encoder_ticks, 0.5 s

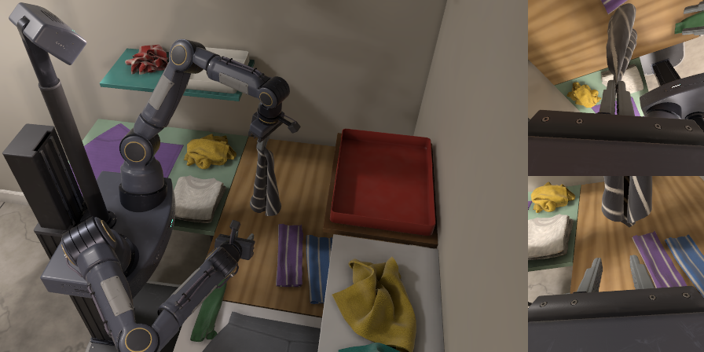R joints 48 81 68 113 -68 31 -37, 432 21 935, 9 85 -51, 99 -10 0, 41. L joints 6 29 31 75 -34 101 -2, 465 208 1161, -19 12 -97, -48 -88 -1, 3. Torso joints 565. Base. Camera 681 -927 2154, -13 70 -70, 99 16 -2
2595,2972,2825,3338,1276,2399,1622,41,2117,2382,2402,2896,1657,3202,2020,3,565,0,0,2048

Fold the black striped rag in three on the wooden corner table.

2608,3000,2857,3302,1326,2469,1541,41,2111,2379,2431,2924,1612,3201,1853,4,565,0,0,2048
